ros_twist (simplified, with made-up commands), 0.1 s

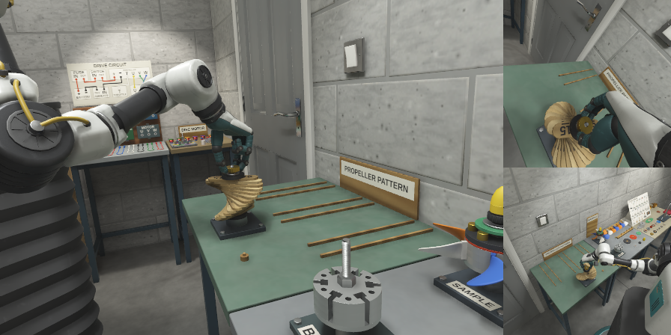R 399 -337 152, 0 1 -100, 100 -6 0, 27, tips 15 25 124, 24 67 125, 6 68 126, -10 40 61, -21 40 55. Base. Camera -148 -867 322, 74 63 -22, 64 -77 -7

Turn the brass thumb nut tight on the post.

twist: {linear: {x: 0.002, y: 0.001, z: -0.005}, angular: {x: -0.01, y: 0.01, z: -1.95}}
gripper: {position: 0.012}
thumb: {thumb_x: 0.000, thumb_y: 0.000, thumb_z: 0.000}
index: {index_x: 0.000, index_y: 0.000, index_z: 0.000}
middle: {middle_x: 0.000, middle_y: 0.000, middle_z: 0.000}
ring: {ring_x: 0.000, ring_y: 0.000, ring_z: 0.000}
little: {little_x: 0.000, little_y: 0.000, little_z: 0.000}
cmd_vel: {linear: {x: 0.000, y: 0.000}, angular: {z: 0.00}}
